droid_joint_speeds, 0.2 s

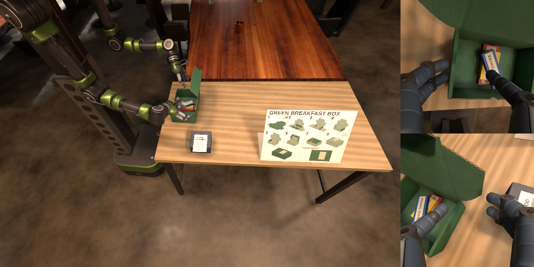R joints 15 6 81 62 -96 29, 578 -176 983, 58 44 -68, 53 -85 -9, 57, tips 0 -37 146, 12 36 147, -12 36 147. L joints -2 -4 96 52 -71 80, 519 102 953, 37 -16 -92, 4 -98 19, 56, tips 0 37 146, 12 -36 147, -12 -36 147. Torso joints 808. Base. Camera 808 -881 1817, -13 55 -82, 99 12 -7

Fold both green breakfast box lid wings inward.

[0.00, 0.00, 0.00, 0.00, 0.00, 0.00, 0.55, 0.000, 0.000, 0.000, 0.000, 0.000, 0.000, 0.000, 0.000, 0.000, 0.47, 0.01, -0.10, 0.37, -0.44, -1.00, 0.56, 0.000, 0.000, 0.000, 0.000, 0.000, 0.000, 0.000, 0.000, 0.000, 0.000, 0.000, 0.000, 0.00]
